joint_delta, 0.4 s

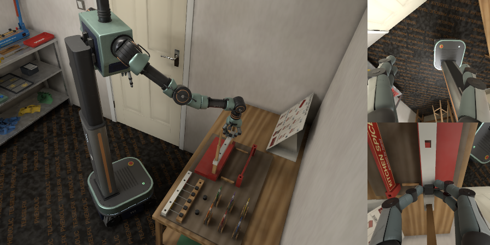R joints 38 35 39 30 -84 -149, 533 -560 178, 2 6 -100, -53 85 4, 21, tips 0 -20 145, 12 18 146, -12 19 147. L joints -32 4 135 1 -103 89, 243 255 185, 0 4 -100, -5 -100 -4, 126, tips 0 75 145, 12 -74 147, -12 -74 147. Torso joints 916. Base. Camera -400 -1399 1329, 43 61 -66, 84 -54 5

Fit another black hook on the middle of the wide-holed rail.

R488510545511469515512t500495501i500506501m500506500 L500500500499500500500 B500500500
